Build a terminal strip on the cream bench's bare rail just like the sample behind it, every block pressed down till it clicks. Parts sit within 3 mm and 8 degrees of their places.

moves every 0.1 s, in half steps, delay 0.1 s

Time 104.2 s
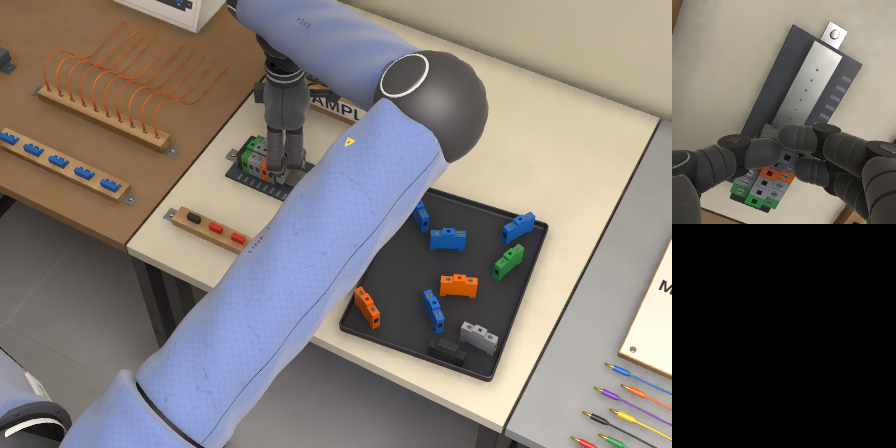C553 R478823525499600498489498401004t500486658i515504658m485519661e521698432

hold
hold
hold
R495502503
R493506507501502497500
R493508507
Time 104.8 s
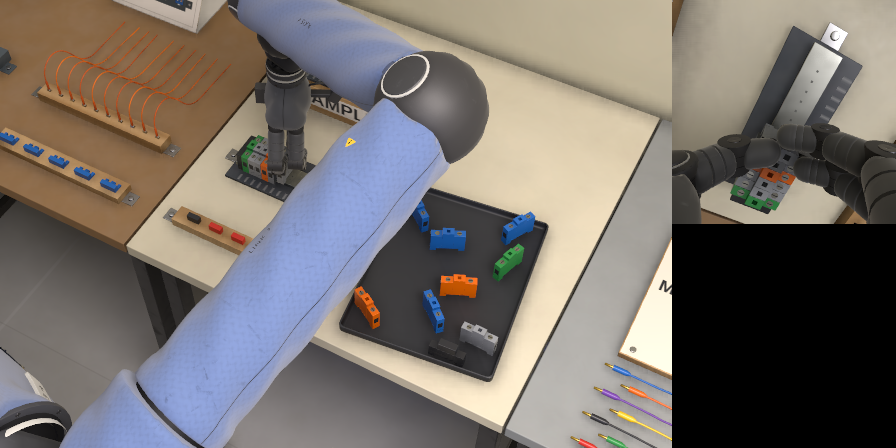C553 R478823525499600498489498401003t500486659i515504658m485519661e521699432

R493508504
R494510502
R496512500
R497514499
R497514499
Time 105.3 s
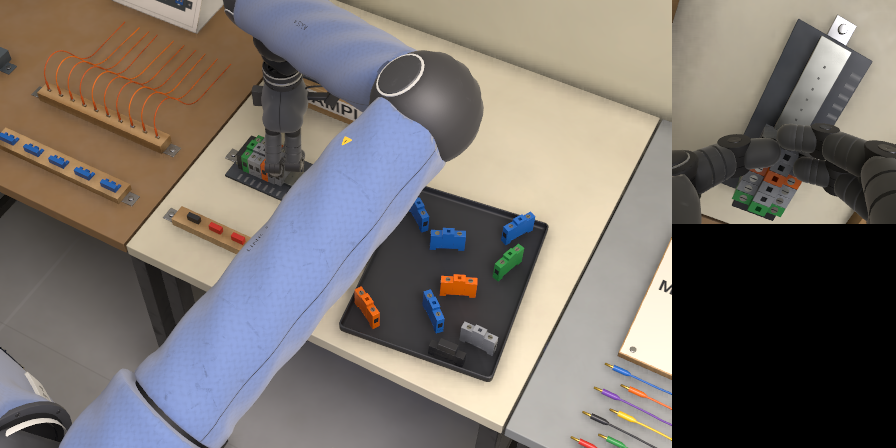C553 R477826526500600498488498401003t500486659i515504658m485519661e520700434

R497518499
R497520499
Rt500506498m500491498
hold
R499508498
R499502498
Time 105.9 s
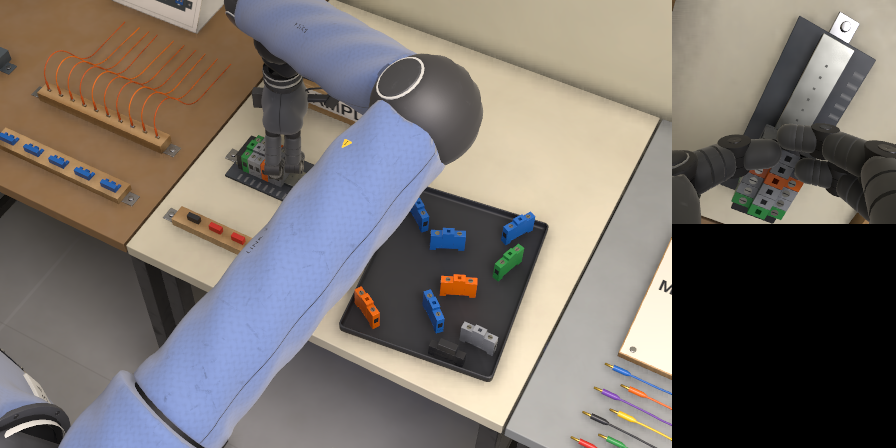C553 R477827526499600499488499401003t500486657i515504658m485520659e520701435

R499496498
R499492498
R499492498
hold
hold
R499482498t500503498m500496498
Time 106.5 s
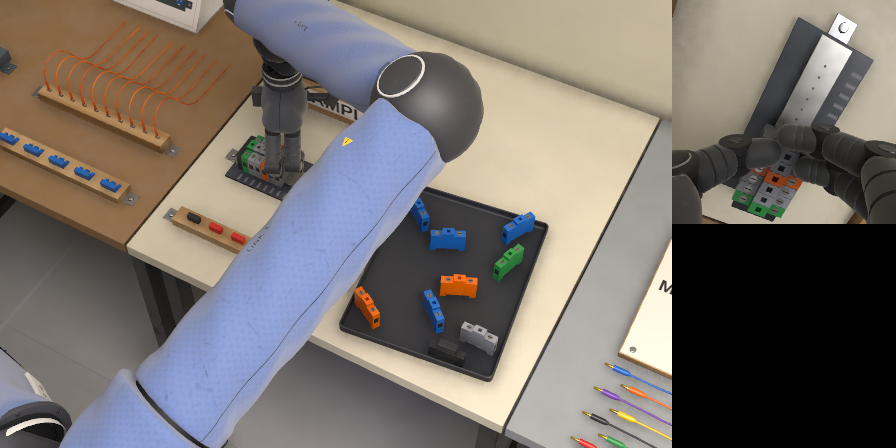C553 R477826526500600498488498401003t500486659i515504658m485519661e520701434

R501472494500498500500t500500499m500500499
R515470479500492500500t500499500i500502500m500502500
R529480460500486500500t500494500i500509501m500506500
R548490438500478500500t500491501i500516502m500507500e541480442
R563496421501472502500t500493500i500514502m500503499e551478424
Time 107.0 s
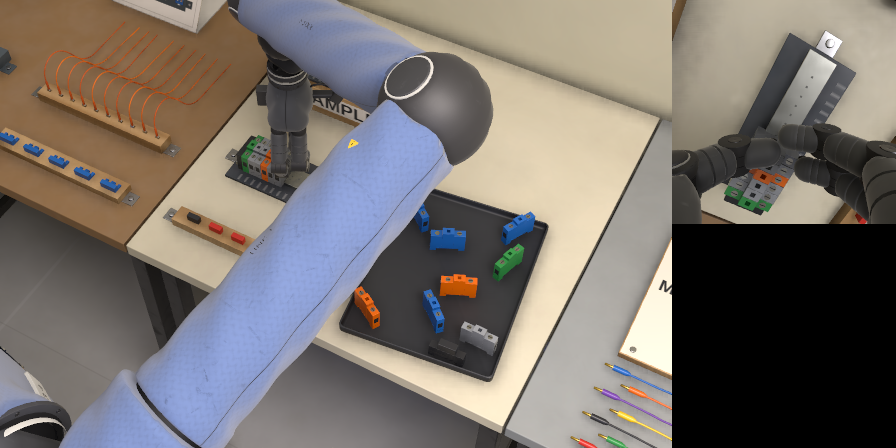C553 R480822522500600499493499400006t500485659i515506658m485521661e523697429

R570498410501470502500m500498499
R569498408500468500500
R571498407500468500500i500502500
R569498411498468501500e545486411
R570498410498468501500e539486413
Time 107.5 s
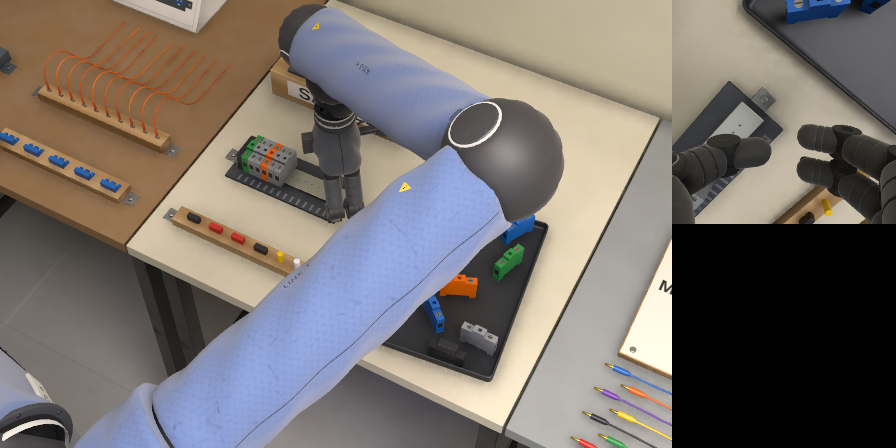C553 R498822500500600500520500402021t500478659i515520660m485522660e537692406

R569498408497468499500e539486409
R570498410500468500500e536492405
R572498408500468500500e533492403
R571498407500468500500
R569496411499468498500
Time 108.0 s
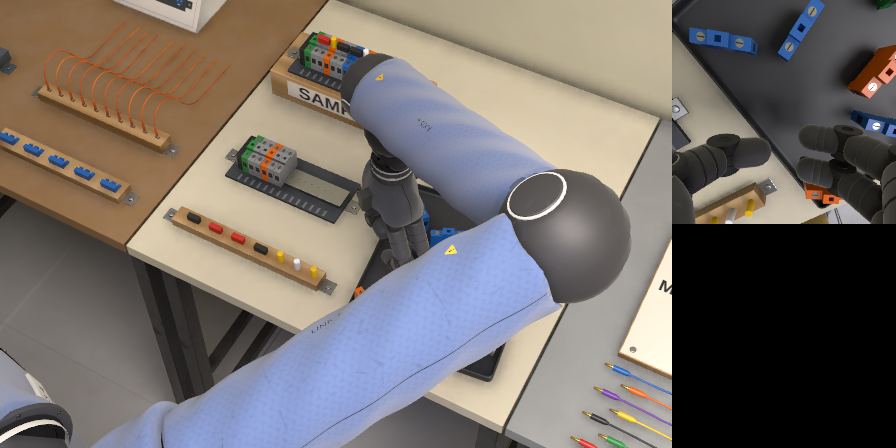C553 R518822476500600501548501412021t500478659i515521660m485522660e547688381

R561498421497472499500e534526409
R550498437497478499500e532536425
R531504459500486500500
R511504484499494498500
R498504497
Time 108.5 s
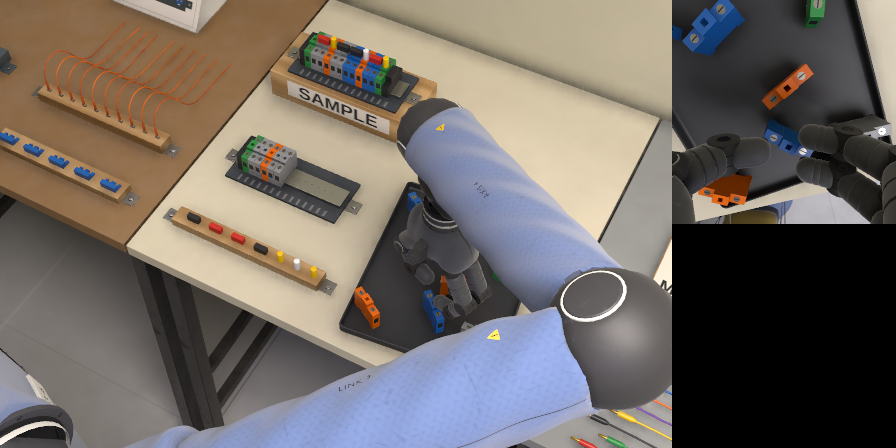C553 R532822458500600501566501425021t500478659i515521660m485522660e554692359

hold
R497498499500500500500
hold
hold
R496504500
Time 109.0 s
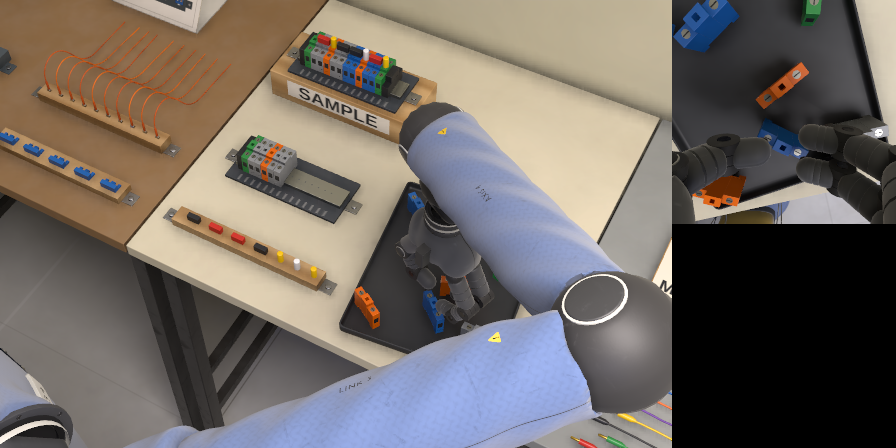C553 R533823457500600500567500425021t500478659i515521660m485522660e554692359

R496510500
R496514500
R498516501
R498514501
R497510499
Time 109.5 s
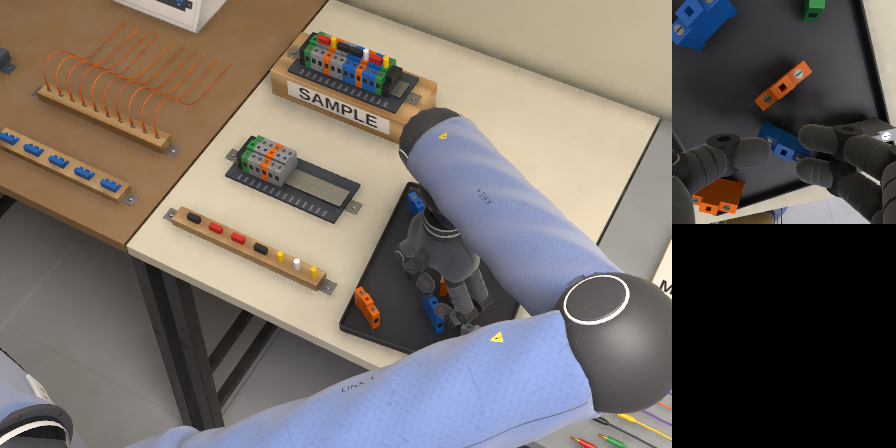C553 R532826457500600500567500425021t500478659i515521660m485522660e555694360

R497504499
R497502499
hold
hold
Rt500504500i500495500m500495500
hold
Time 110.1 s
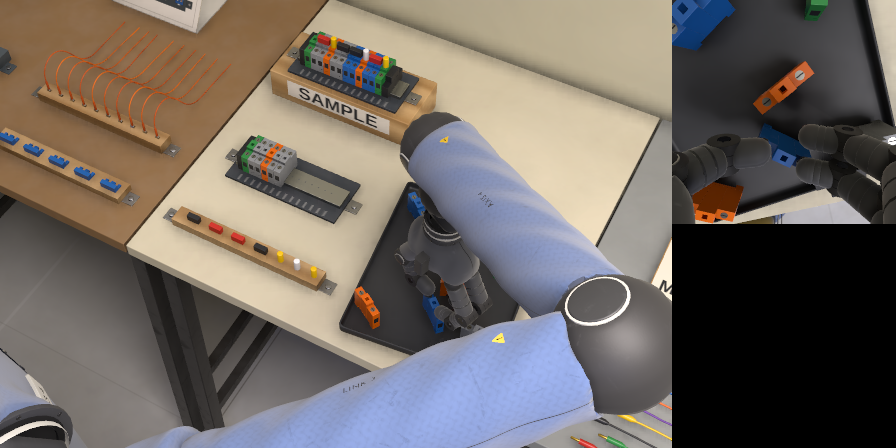C553 R533828457500600501567500425021t500478658i515521660m485521660e555695360

hold
Rt500503500i500495500m500496500
Rm500501501
Rt500499501i500495501
Rt500498500i500495500
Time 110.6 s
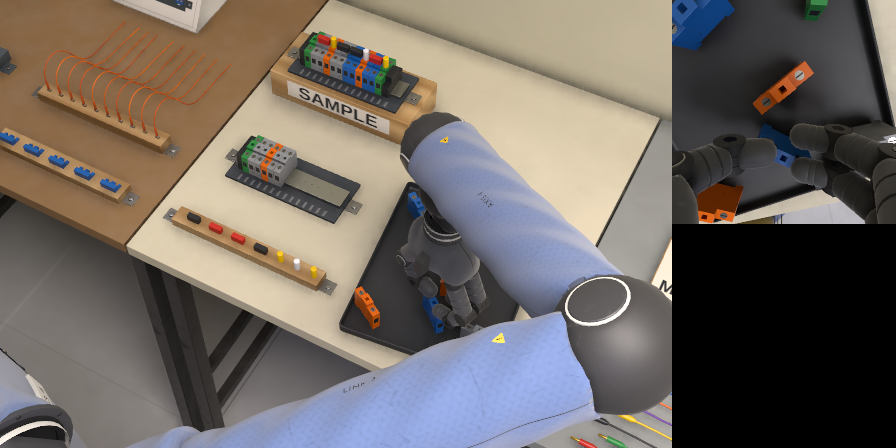C553 R533828457500600500567500425011t500482658i515514660m485517660e555695360

Rt500497501i500495500
Rt500500501i500499499m500500501
Rt500503500i500499499m500498500
Rt500505498i500498498m500496499
Rt500505498i500497498m500496498
R497498499t500506497i500497498m500495498
R497494499t500506498i500498499m500494498
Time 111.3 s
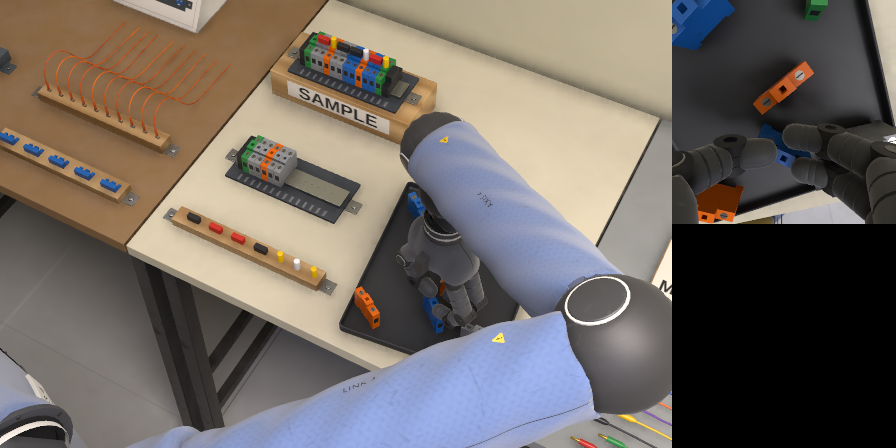C553 R533828457500600500567500425007t500483658i515508658m485517660e555695360

R497486499
R497480499t500504498i500500501m500495498
R496462500t500502499i500502502m500495498
R495438503500502500500e488468489
R485428514500506500500
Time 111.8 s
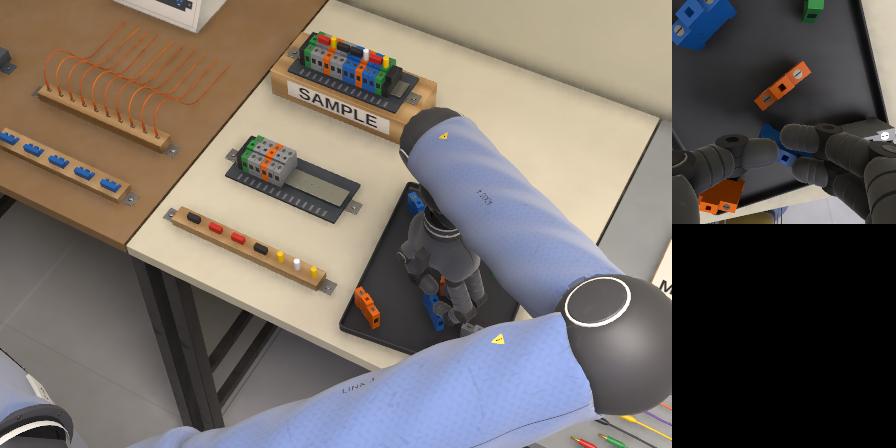C553 R532824457500600500567500425006t500484658i515506658m485518660e555693359

R471436533499512498500
R455458555497520499500
R442480576498526501500
R434494585498530501500t500503498i500499499e479502592
R429498586500532500500t500504498m500495498e475504597
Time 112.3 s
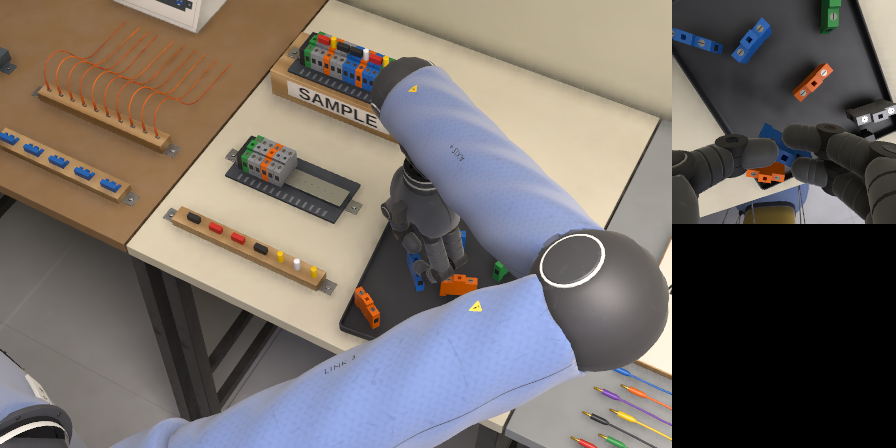C553 R524811468500600500556500417006t500484659i515508659m485517660e550686368

R430496588500532500500i500498499m500494497e474508596
R429496586500532500500t500505497e471514595
R429498589500532500500i500498499m500493497e466516595
R429498589502532499500
R429498589502530499500t500506497i500498500m500492497
